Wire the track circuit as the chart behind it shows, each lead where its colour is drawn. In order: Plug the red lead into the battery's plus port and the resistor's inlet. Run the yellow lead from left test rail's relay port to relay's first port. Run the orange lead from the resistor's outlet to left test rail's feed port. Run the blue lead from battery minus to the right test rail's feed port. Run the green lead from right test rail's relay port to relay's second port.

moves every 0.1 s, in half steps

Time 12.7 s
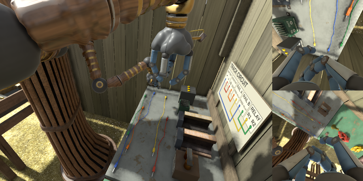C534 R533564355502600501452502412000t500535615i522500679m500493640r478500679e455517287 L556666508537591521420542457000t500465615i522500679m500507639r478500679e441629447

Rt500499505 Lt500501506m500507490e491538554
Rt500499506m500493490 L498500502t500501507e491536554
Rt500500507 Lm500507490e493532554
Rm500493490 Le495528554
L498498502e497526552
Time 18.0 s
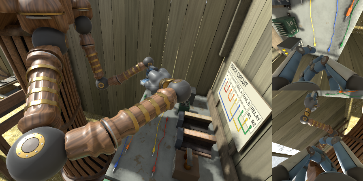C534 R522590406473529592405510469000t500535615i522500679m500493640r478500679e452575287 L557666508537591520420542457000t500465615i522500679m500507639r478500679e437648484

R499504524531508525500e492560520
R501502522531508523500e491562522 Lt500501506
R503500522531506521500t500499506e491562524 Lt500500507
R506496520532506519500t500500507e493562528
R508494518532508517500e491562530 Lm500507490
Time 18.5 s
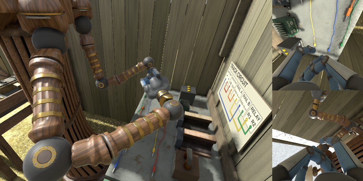C534 R524590411477494597403496477000t500535615i522500679m500493639r478500679e448592293 L556666508537591520420542457000t500465615i522500679m500507639r478500679e437647484

R512492516532508515500e491562532
R514490512534508513500e493562536 Lt500501505
R516488510536510509500t500499505e493560538
R520486506536510507500e491560540
R520484504534512507500e493560544
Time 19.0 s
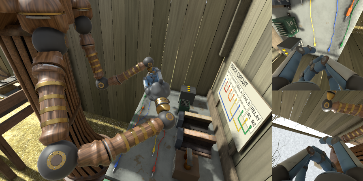C534 R529586413487461591402492482000t500535615i522500679m500493639r478500679e445608303 L557666508537591520420542457000t500465615i522500679m500507639r478500679e437648484

R522486499534514505500e491558546 Lt500501506
R524488495536514503500t500499506e491558548 Lt500500507
R526490493536516505500t500500507e493556552
R526492491536516505500e491554554
R526496489536518505500e489552558
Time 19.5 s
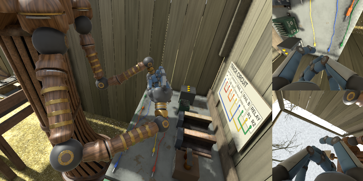C534 R538582411501432574401492493000t500535615i522500679m500493639r478500679e442623316 L557666508537591520420542457000t500465615i522500679m500507639r478500679e437648484

R528502487536518507500t500499507e489552560 Lt500501505
R530506487534520509500t500499505e489550562
R532510487534520509500e489548564
R532514487532520509500e492546566
R532520489530520511500e494542570 Lt500501507
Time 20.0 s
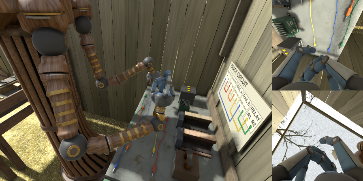C534 R548584405518413546402484508000t500535615i522500679m500493639r478500679e439636332 L556666508537591520420542457000t500465615i522500679m500507639r478500679e437648484

R532522493528518511500t500499506 Lt500500507
R532524499524516509500t500500507
R534528505520516510500e502534578
R536532511516514512500e500532580
R534536517510510512500t500499507e500528580 Lt500501505
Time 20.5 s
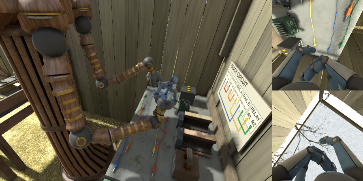C534 R558592404532408523406472518000t500535615i522500679m500493639r478500679e438646353 L557666508537591520420542457000t500465615i522500679m500507640r478500679e437648484

R533540521506508512500t500499505e500522578
R529546523504506512500e498518572
R525550523502504514500e494516566
R521550522500502516500e487514562 Lt500501507
R514544518500504516500t500499506e481512558 Lt500500507
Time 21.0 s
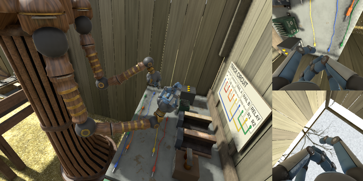C534 R567605409543412518411461522000t500535615i522500679m500493639r478500679e436651372 L557666508537591520420542457000t500465615i522500679m500508639r478500679e437648484

R510534510502506516500t500500507e479510552
R508518500502506514500e477508547
R508502490502508514500e477506541
R505488478502512512500t500499507e473506535 Lt500501505
R501476466502514512500t500499505e473504531
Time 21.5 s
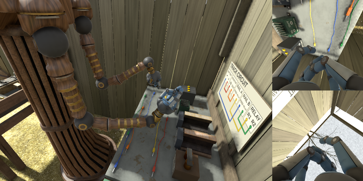C534 R571609408555418513418449527000t500535615i522500679m500493640r478500679e429653385 L557666509537591520420542457000t500465615i522500679m500507640r478500679e437648484

R497468456502514512500
R493464444502516510500
R489466438500516510500e468502519 Lt500501507
R483470436498516512500t500499506e464502515 Lt500500507
R476474431498518514500t500500507e458502515
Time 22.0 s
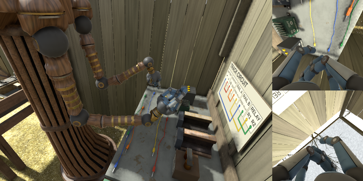C534 R570601392565424504429441538000t500535615i522500679m500493639r478500679e419654392 L557666509537591520420542457000t500465615i522500679m500508639r478500679e437647484

R472478425498520514500e460500513
R468482423498520514500e460500509
R464486423496520514500t500499507e458498507 Lt500501505
R460490427494522516500t500499505e456498505
R458496435490524520500e450496503
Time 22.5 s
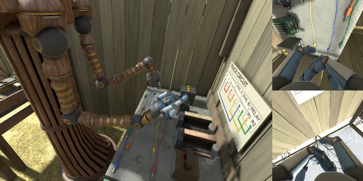C534 R562598371576435493447433553000t500535615i522500679m500493639r478500679e406654395 L557666508537591520420542457000t500465615i522500679m500507639r478500679e437647484

R461508451485524526500e444494501
R471524471481522532500e446492499 Lt500501507
R488542494483516536500t500499506e454492497 Lt500500507
R504554514491512538500t500500507e470494497
R519562530499506538500e484498496
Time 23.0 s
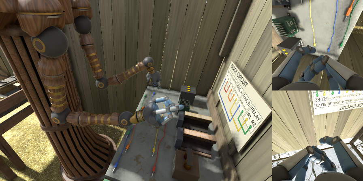C534 R557608364591460487480431569000t500535615i522500679m500492639r478500679e392652394 L556666508537591520420542457000t500465615i522500679m500508639r478500679e437647484

R527566543505500536500
R529568551511498534500t500499507 Lt500501505
R531568559517496534500t500499505
R532568565521494534500
R530566573523492533500
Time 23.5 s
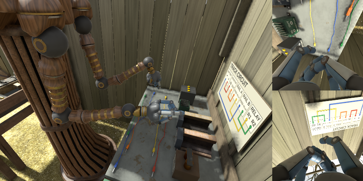C534 R567628379599493486502420560000t500535615i522500679m500493639r478500679e394652394 L557666509537591520420542457000t500465615i522500679m500507639r478500679e437647484

R524566579525490533500 Lt500501507
R520564580525490531500t500499506 Lt500500507
R514564582523492531500t500500507
R506560580521492534500
R500556576521492534500
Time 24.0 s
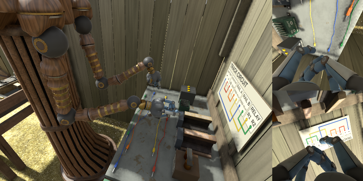C534 R572648401597525496524413542000t500535615i522500679m500493639r478500679e402653393 L557666509537591520420542457000t500465615i522500679m500507639r478500679e437647484

R494554570519494534500t500499507 Lt500501505
R487552562517498532500t500499505
R481546554515500532500
R477542541513502532500
R475540527513504530500 Lt500501507
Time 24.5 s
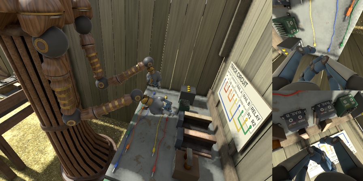C534 R568663417585552503549418529000t500535615i522500679m500493639r478500679e410654393 L557666509537591520420542457000t500465615i522500679m500508639r478500679e437647484

R474534515513508528500t500499506e530502489 Lt500500507
R476528503511512526500t500500507e530502487
R480520492509514522500e526500491
R482514482506516518500m500493490e522500495
R482512482506516516500t500499507e518500496 Lt500501505
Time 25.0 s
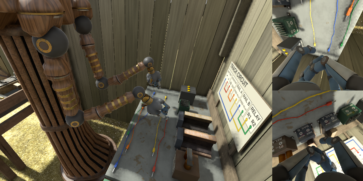C534 R562671417572569500569429515000t500535615i522500679m500493639r478500679e415654390 L557666509537591520420542457000t500465615i522500679m500507640r478500679e437648484

R482508480506516514500t500499505m500493490
R484504480504516512500
R485504478504516512500
R486504480504516512500 Lt500501507
R484504482504516510500t500499506 Lt500500507
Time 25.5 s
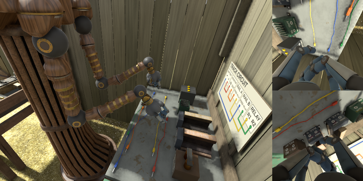C534 R557674411563577493578437500000t500535615i522500679m500493639r478500679e418654390 L556666509537591520420542457000t500465615i522500679m500508639r478500679e437647484

R484502484504514510500t500500507
R484500486504514510500m500493490
R484500486504514508500m500493490
R484500486502514508500t500499507 Lt500501505
R484500488502514508500t500499505
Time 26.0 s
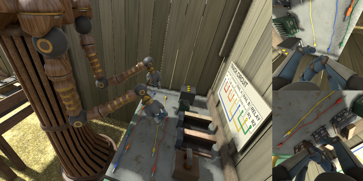C534 R553675407555583489582444486000t500535615i522500679m500493640r478500679e419654390 L556666509537591520420542457000t500465615i522500679m500507640r478500679e437647484

R486500490504514508500
R486500490504512508500
R486500490502512506500 Lt500501507
R486500490502512506500t500499506 Lt500500507
R486498492502510506500t500500507
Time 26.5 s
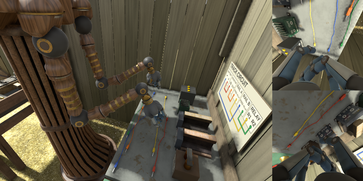C534 R549675404548586485583450475000t500535615i522500679m500492639r478500679e421654390 L557666509537591520420542457000t500465615i522500679m500508639r478500679e437647484

R486498492502510506500
R488500494502510506500
R488498494502508504500 Lt500501505
R488498494502508504500t500499505
R490498496500508504500
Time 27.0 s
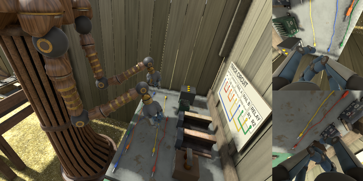C534 R545675402543589483582454466000t500535615i522500679m500493640r478500679e422654391 L557666509537591520420542457000t500465615i522500679m500507639r478500679e437647484

R492498496500506504500
R490498498502506504500 Lt500501507
R492498498502506502500t500499506 Lt500500507
R492498498500504502500t500500507
R492498498500504502500
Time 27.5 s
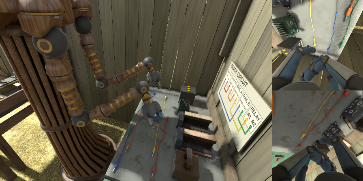C534 R544675401539590482582457462000t500535615i522500679m500492639r478500679e423654391 L557666509537591520420542457000t500465615i522500679m500508639r478500679e437647484

R494498498
R496498498500502502500 Lt500501505
Rt500499505
R496498500500502500500
hold
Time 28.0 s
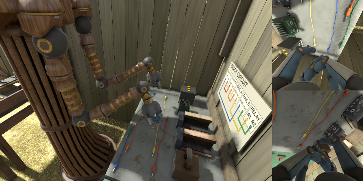C534 R543675401538591481581458460000t500535615i522500679m500493639r478500679e424654391 L557666509537591520420542457000t500465615i522500679m500507639r478500679e437647484

Lt500501507
Rt500499506 Lt500500507
Rt500500507
hold
hold
Lt500501505
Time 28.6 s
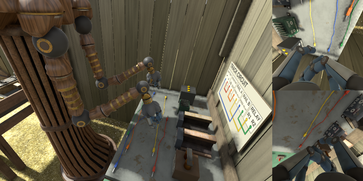C534 R543675401538591481581458459000t500535615i522500679m500493639r478500679e424654391 L557666509537591520420542457000t500465615i522500679m500507640r478500679e437647484

R500500500t500499505
hold
R498498498
Lt500501507
Rt500499506 Lt500500507
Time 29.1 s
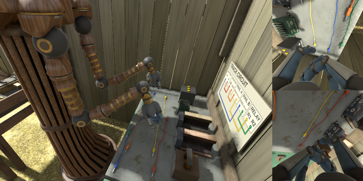C534 R543675400538591481581458459000t500535615i522500679m500492639r478500679e424654391 L557666509537591520420542457000t500465615i522500679m500508639r478500679e437647484

Rt500500507 B501501499
B504508492
B510519480
L500500504498500500500t500501505 B517531468
Rt500499505 B523541460
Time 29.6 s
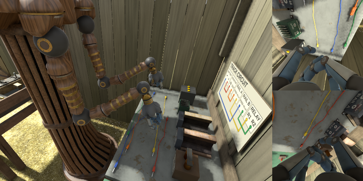C534 R543675399537591479578458455000t500535615i522500679m500493640r478500679e424654397 L563665506539590518418543462000t500465615i522500679m500507640r478500679e443647489

B527548453
B530551448
Lt500501507 B530552446
Rt500499506 Lt500500507 B529551447
Rt500500507 B527547451
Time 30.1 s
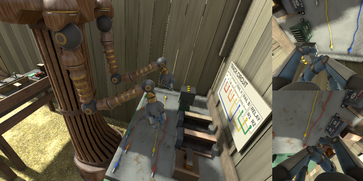C534 R547675399532591472568458440000t500535615i522500679m500492639r478500679e430654419 L588666500541591510412542478000t500465615i522500679m500508639r478500679e466647506

R496498499 B524540458
L496498499 B518531467
Lt500501505 B511521478
Rt500499505 B505510490
hold
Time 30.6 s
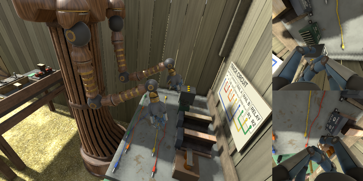C534 R550675398528591469561458433000t500535615i522500679m500493640r478500679e434654431 L601666494542591505410542488000t500465615i522500679m500507639r478500679e480648514

hold
Lt500501507
Rt500499506 Lt500500507
Rt500500507
hold
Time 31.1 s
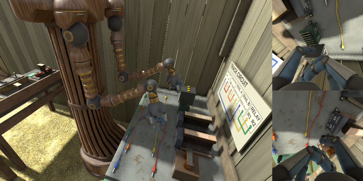C534 R549675397529591469561458433000t500535615i522500679m500492639r478500679e434654430 L600666494542591505410542488000t500465615i522500679m500508639r478500679e479647513

hold
Lt500501505
Rt500499505
hold
R496504491500506500500 L486502502500494500500
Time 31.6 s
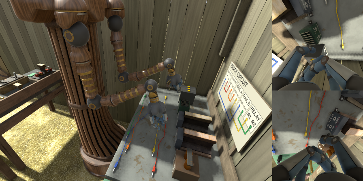C534 R549675398529591469561458433000t500535615i522500679m500493639r478500679e434654431 L600666494542591505410542488000t500465615i522500679m500507639r478500679e479648514

R492508475500514500500 L466504501500486500500t500501507
R488514460500522500500t500499506 L450514488500478500500t500500507
R485522446500530500500t500500507 L440526470500470500500
R484526440500534500500 L443536454500466500500
R483528438500534500500 L451540444500466500500
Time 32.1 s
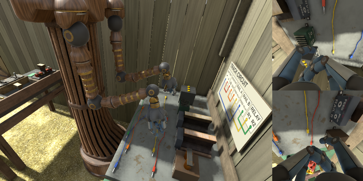C534 R546681385520591463544458421000t500535615i522500679m500492639r478500679e436654429 L587672488540590515416543467000t500465615i522500679m500507639r478500679e473650519

R485528437499534498500 L460542439501466502500t500501505
R486528439499536498500t500499505 L466544436501464502500
R486528439498536501500 L469546435498464501500
R484530440498534501500 L474548435498466501500e494478438
R486532443499534498500 L479550437500466500500t500501507
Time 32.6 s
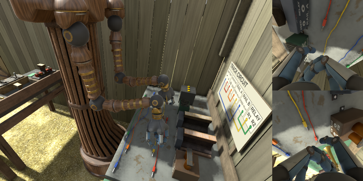C534 R542689367507591458516458411000t500535615i522500679m500493639r478500679e440653426 L578685471532591527431542441000t500465615i522500679m500508639r478500679e471647507

R487534442499534498500t500499506 L483550436500466500500t500500507
R489538446500534500500t500500507 L490552439498466501500
R490538450500534500500 L496554443497466499500
R495538461500532500500 L504550455499466498500
R498534473498532501500 L509544468500468500500t500501505
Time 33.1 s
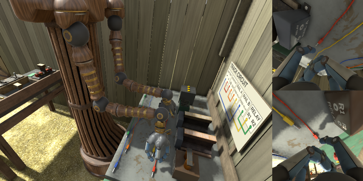C534 R539701353493591459486458410000t500535615i522500679m500493639r478500679e448651421 L576700454521590537455543422000t500465615i522500679m500507640r478500679e475637489

R498526486497526499500t500499505 L510530483498476501500
R500516496499518498500 L508518493497484499500
R499506503 L502508499497492499500
R499498503500502500500 Lt500501507
R499498503t500499506 Lt500500507
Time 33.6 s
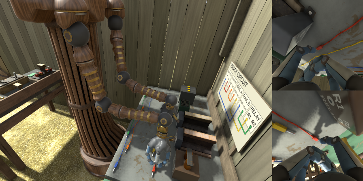C534 R539705350487591460472458414000t500535615i522500679m500492639r478500679e452650420 L578705452516590540466543416000t500465615i522500679m500508639r478500679e480632483

Rt500500507
hold
L501498502
Lt500501505
R502496504t500499505
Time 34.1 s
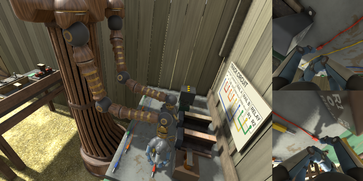C534 R539705350487591460472458414000t500535615i522500679m500493640r478500679e452650420 L578705451516591539466542416000t500465615i522500679m500507640r478500679e481632483

hold
R499498503
Lt500501507
Rt500499506 Lt500500507
R497500503t500500507 L497502503
R494508502 L496510506
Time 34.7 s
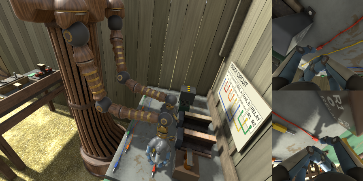C534 R539706350487591460472458414000t500535615i522500679m500492639r478500679e452650420 L578706452516591539466542416000t500465615i522500679m500507639r478500679e480632483

R494518500500502500500 L497520508500498500500
R494528500500504500500 L497528508t500501505
R494530502499504498500t500499505 L496532506
R496526502499504498500 L498528505
R496518502 L498520505499498498500
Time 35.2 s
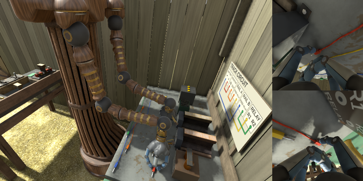C534 R538713350486591460469458415000t500535615i522500679m500493639r478500679e451650420 L577714453515590540467543416000t500465615i522500679m500508639r478500679e482633484

R499510503500502500500 L499510503t500501507
R499506503t500499506 L498506501
Rt500500507 Lt500500507
hold
hold
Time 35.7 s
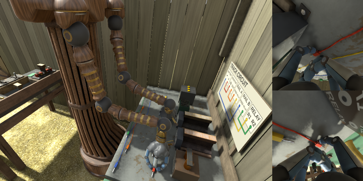C534 R538715350486591460469458415000t500535615i522500679m500493639r478500679e452650420 L577715453515590540468543416000t500465615i522500679m500507640r478500679e482633484

Lt500501505i493500499r507500499
Rt500499505
Li492500498r507500499
Li491500497r509500497
Lt500501506i491500496r510500496
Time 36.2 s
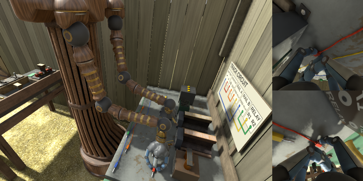C534 R538715350486591460469458415000t500535615i522500679m500492639r478500679e452650420 L577715453516590540468543416000t500465614i515500678m500508639r485500679e482633484

Rt500499506 Lt500500507i491500497r510500496
Rt500500507 Li490500496r511501495
hold
hold
Lt500501505r510500495
